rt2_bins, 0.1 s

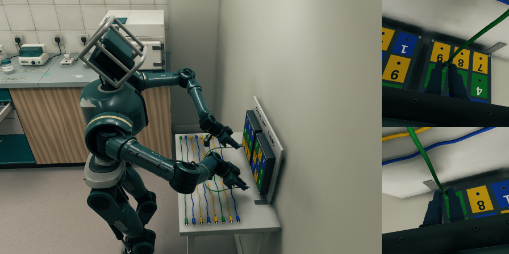R 581 -172 64, 71 -4 -71, 6 100 1, 12. L 582 42 127, 71 3 -70, -5 100 -1, 12. Base. Camera 272 -1084 1016, 6 82 -56, 100 -7 1

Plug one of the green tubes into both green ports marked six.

0 129 129 128 129 128 129 254 129 127 128 129 126 126 255 128 128 128
